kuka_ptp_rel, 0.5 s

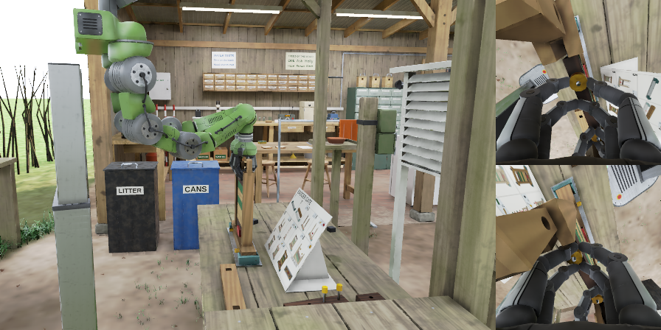R joints -20 9 46 60 126 146 -2, 539 -15 1029, 2 9 -100, -82 57 3, 0, tips 18 -7 148, 18 8 147, -18 9 147, -18 -6 146. L joints -12 8 60 40 128 138 -73, 565 92 1025, 0 0 -100, 84 -55 0, 18, tips 19 17 145, 18 -18 145, -18 -4 140, -18 5 140. Torso joints 832. Base. Camera -75 -1495 1364, 38 91 -18, 92 -39 1

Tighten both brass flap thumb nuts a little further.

L: PTP_REL {A1 0.22, A2 -1.07, A3 1.36, A4 -0.42, A5 0.62, A6 -0.73, A7 -6.03}
L: GRIP(3.8)
